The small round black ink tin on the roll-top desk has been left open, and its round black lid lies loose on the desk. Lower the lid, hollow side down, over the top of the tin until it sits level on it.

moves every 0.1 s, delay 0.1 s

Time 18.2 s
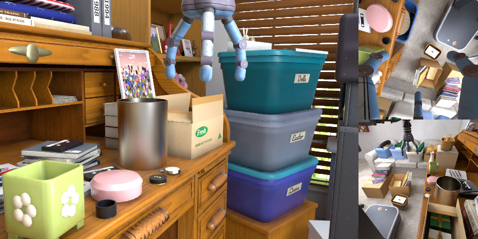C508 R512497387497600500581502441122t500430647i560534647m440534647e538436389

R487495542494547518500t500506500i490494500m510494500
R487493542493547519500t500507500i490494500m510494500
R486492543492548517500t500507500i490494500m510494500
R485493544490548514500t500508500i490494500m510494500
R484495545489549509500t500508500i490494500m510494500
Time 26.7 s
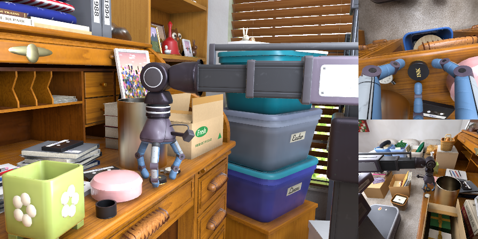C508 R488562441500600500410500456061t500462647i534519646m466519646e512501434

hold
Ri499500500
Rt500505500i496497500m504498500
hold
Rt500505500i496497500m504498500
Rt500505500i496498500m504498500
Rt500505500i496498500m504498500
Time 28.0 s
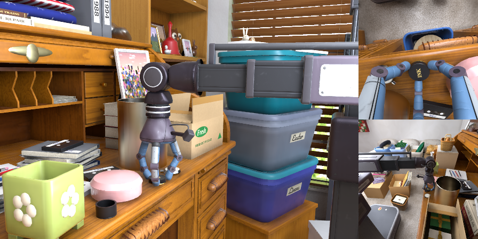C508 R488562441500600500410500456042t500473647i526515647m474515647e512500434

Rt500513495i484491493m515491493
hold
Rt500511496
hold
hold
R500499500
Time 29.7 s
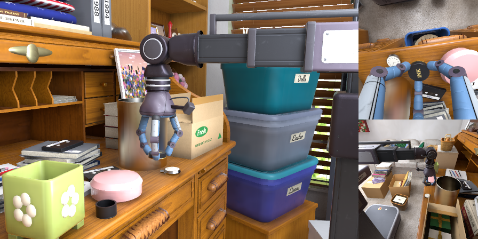C508 R488546441500600500410500456039t500474646i525514646m476514646e512484434

hold
R500500491500499500500
R499500480500498500500
R497500464500496500500
R493500452500494500500
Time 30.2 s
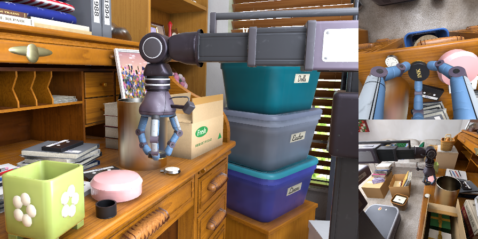C508 R488546438500600500411500455039t500474646i525514646m476514646e512484432

R489500445500493500500
R484500442500493500500
R480500441500493500500
R476500442499493500500
R473500444499493500500
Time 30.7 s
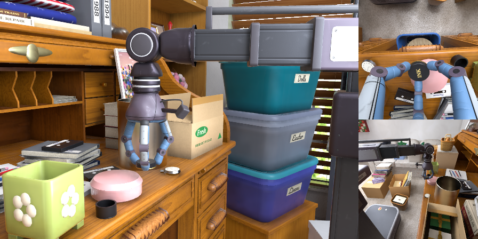C508 R482546417500600501415500448039t500474646i525514646m476514646e508484416

R470500447499493500500
R470500453500494500500
R471500460500494500500
R475500469500495500500
R480500478
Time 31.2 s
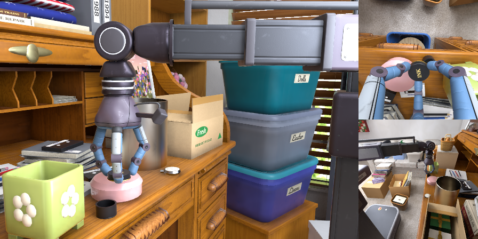C508 R472546400500600501419500441039t500474646i525514646m476514646e497484400

R487500487
hold
hold
hold
hold
hold
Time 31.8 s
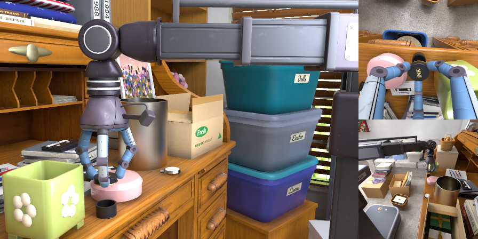C508 R467546395500600500421500439039t500474646i525514646m476514646e492484395

R500505500e500505500
R500513500e500513500
R500522500e500522500
R500527500e500527500
R500525500e500525500
R500518500e500518500
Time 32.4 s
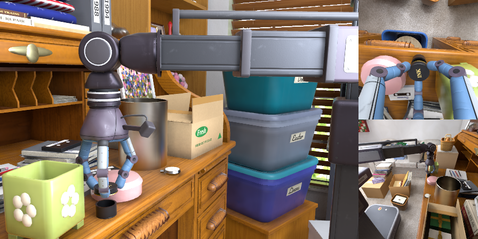C508 R467552395500600500421500439039t500474646i525514646m476514646e492489395

hold
hold
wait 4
R500501500
R500503500
R500504500
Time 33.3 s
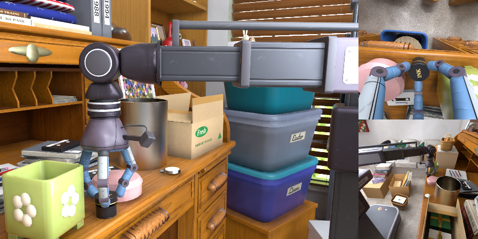C508 R467555395500600500421500439039t500474646i525514646m476514646e492494395

R500505500
R500506499
R500506499
R500506499
R500506500
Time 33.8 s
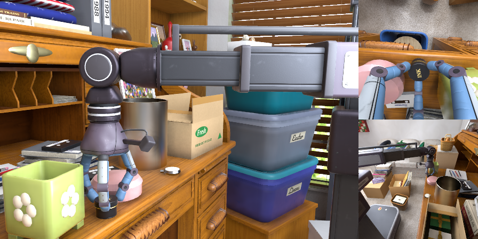C508 R467557394500600500421500439039t500474646i525514646m476514646e492496395

R500506500
R500505500
R500504500
Ri486491495m513491495
R500500500
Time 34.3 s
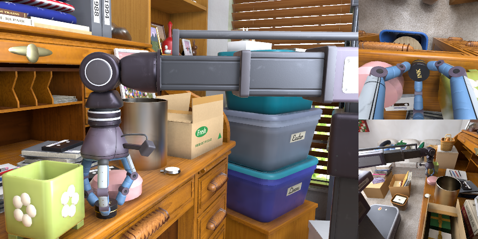C508 R467559394500600500421500439039t500474646i525514646m476514646e492498395

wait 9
Rt500506498i493496498m507496498
Rt500501500i499500500m501500500
Rt500499500i501500500m499500500
Rt500498500i501501500m499501500
Rt500498500i502501500m498501500
Rt500497500i502501500m498501500
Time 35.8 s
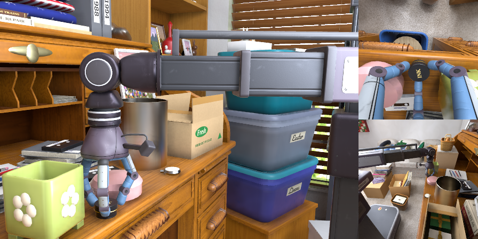C508 R467559394500600500421500439043t500472646i526515647m474515646e492498395

Rt500491500i507504500m492504500
Rt500485500i511507500m488507500
Rt500485500i511507500m488506500
Rm493504500
hold
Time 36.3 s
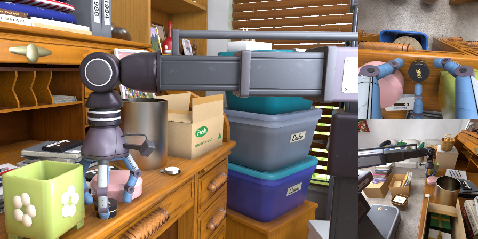C508 R467559394500600500421500439071t500457646i537522647m462522646e492498395

Ri502501500m499501500
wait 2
R500498500
R500493500e500493500
R500486500e500486500
R500477500e500479500
R500468500e500473500
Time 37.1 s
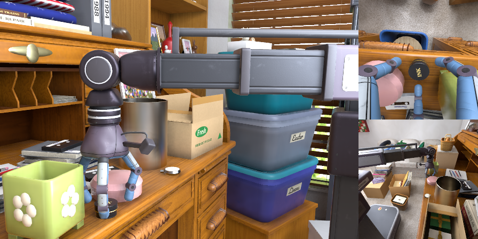C508 R467558394500600500421500439075t500454646i539523647m461523646e492496395

R500462500e500469500
R500461500e500468500
R500462500e500468500
R500462500e500468500
R500462500e500468500
